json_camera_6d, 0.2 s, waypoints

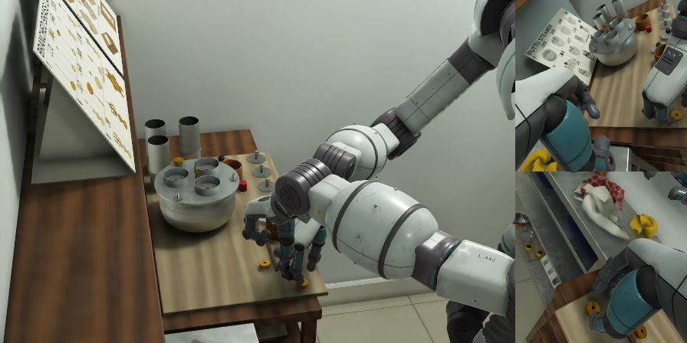R 105 224 1773, 0 85 53, -69 38 -62, 32, tips 22 32 153, 34 84 154, 9 84 154. L 22 164 1594, -1 86 52, 66 39 -64, 18, tips 24 -32 133, 25 -85 135, 9 -55 93. Base. Camera 1174, 1 -85 -52
{"right": {"position": [0.105, 0.224, 1.773], "rotation": [0.727, 0.361, -0.584, -0.687, 0.382, -0.618], "gripper": 0.032, "thumb": [0.022, 0.032, 0.153], "index": [0.034, 0.084, 0.154], "middle": [0.009, 0.084, 0.154]}, "left": {"position": [0.022, 0.164, 1.594], "rotation": [0.751, -0.338, 0.568, 0.661, 0.394, -0.639], "gripper": 0.018, "thumb": [0.024, -0.032, 0.133], "index": [0.025, -0.085, 0.135], "middle": [0.009, -0.055, 0.093]}, "base": [0.000, 0.000, 0.000]}

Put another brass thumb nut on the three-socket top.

{"right": {"position": [0.105, 0.228, 1.776], "rotation": [0.727, 0.358, -0.586, -0.687, 0.380, -0.619], "gripper": 0.032, "thumb": [0.022, 0.032, 0.153], "index": [0.034, 0.084, 0.154], "middle": [0.009, 0.084, 0.154]}, "left": {"position": [0.022, 0.164, 1.594], "rotation": [0.751, -0.338, 0.568, 0.661, 0.394, -0.639], "gripper": 0.018, "thumb": [0.024, -0.032, 0.134], "index": [0.025, -0.086, 0.135], "middle": [0.009, -0.055, 0.093]}, "base": [0.000, 0.000, 0.000]}
